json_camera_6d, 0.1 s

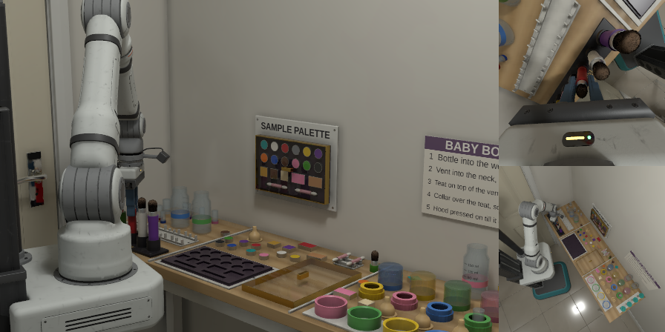R -306 115 1936, 0 98 21, -7 21 -98, 23. Base. Camera 613, 0 -98 -21
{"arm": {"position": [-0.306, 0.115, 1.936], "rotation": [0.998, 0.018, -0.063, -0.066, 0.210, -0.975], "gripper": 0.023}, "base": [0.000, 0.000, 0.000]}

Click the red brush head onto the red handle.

{"arm": {"position": [-0.305, 0.115, 1.935], "rotation": [0.998, 0.018, -0.063, -0.066, 0.210, -0.975], "gripper": 0.035}, "base": [0.000, 0.000, 0.000]}
